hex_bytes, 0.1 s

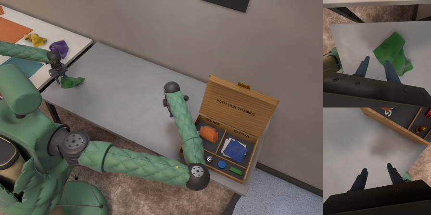R 100 1277 1010, 2 100 8, 21 8 -97, 55. L -645 1387 1345, 0 100 0, 67 0 74, 43. Base. Camera 2258, 3 78 63, 100 -4 0

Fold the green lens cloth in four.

74D7368147F57E27567EF8058018107FF7E380A9B9800800800
